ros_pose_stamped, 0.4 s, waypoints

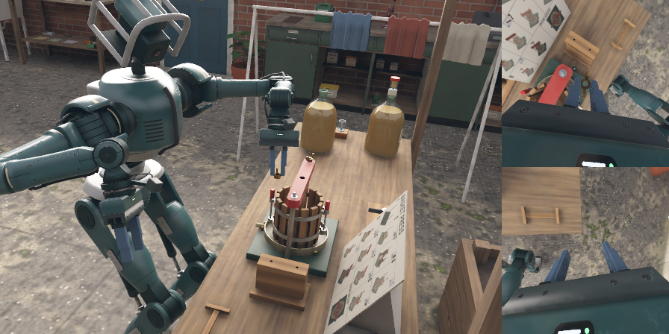R 363 -417 320, 35 -19 -92, 37 -87 32, 60. L 470 63 325, 21 -36 -91, -87 -50 0, 18. Base. Camera 910 -950 913, -41 79 -46, 87 48 5
right_pose: {position: {x: 0.3632, y: -0.4173, z: 0.3204}, orientation: {x: 0.956, y: 0.213, z: 0.153, w: 0.131}}
right_gripper: {position: 0.0600}
left_pose: {position: {x: 0.4702, y: 0.0627, z: 0.3254}, orientation: {x: 0.846, y: -0.490, z: 0.185, w: 0.104}}
left_gripper: {position: 0.0180}
base: {forward: 0.0000, left: 0.0000, turn_left: 0.000}

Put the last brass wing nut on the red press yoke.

right_pose: {position: {x: 0.3633, y: -0.4170, z: 0.3206}, orientation: {x: 0.956, y: 0.213, z: 0.153, w: 0.132}}
left_pose: {position: {x: 0.4703, y: 0.0630, z: 0.3253}, orientation: {x: 0.846, y: -0.490, z: 0.185, w: 0.104}}
left_gripper: {position: 0.0000}
base: {forward: 0.0350, left: -0.0427, turn_left: 0.122}
